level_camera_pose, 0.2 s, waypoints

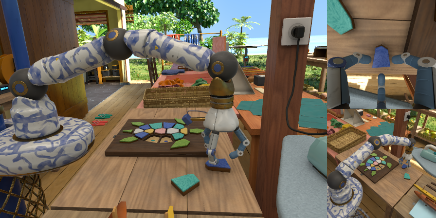R 144 317 568, 0 100 -1, 55 1 83, 50, tips 0 -33 134, 29 17 134, -29 17 134. Base. Camera 348, -1 28 96, 100 4 0
R536579392500600499555501583050t500500500i500500500m500500500 B500500500

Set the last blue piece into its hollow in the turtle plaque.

R536579392500600499555501583051
